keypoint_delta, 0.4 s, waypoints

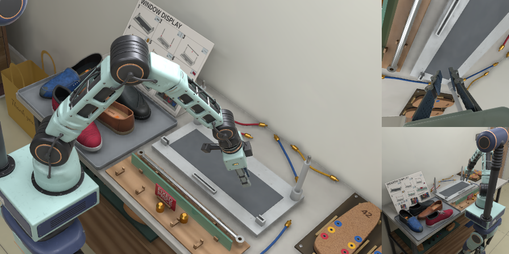R 296 1257 1129, 38 91 15, -6 -14 99, 24. Base. Camera 1380, 7 68 73, 100 -10 0

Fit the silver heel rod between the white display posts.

R435498516416516469457523463 B500500500
